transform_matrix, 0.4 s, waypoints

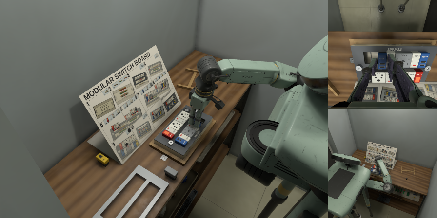R 500 -127 882, 6 0 -100, -1 100 0, 27. Base. Camera 235 497 1566, 41 -60 -69, -82 -57 1
matrix: -0.998 -0.006 0.065 0.500 -0.006 1.000 0.000 -0.127 -0.065 -0.001 -0.998 0.882; gripper: 0.027
base: 0.000 0.000 0.000

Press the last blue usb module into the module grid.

matrix: -1.000 -0.006 0.001 0.502 -0.006 1.000 0.003 -0.127 -0.001 0.003 -1.000 0.889
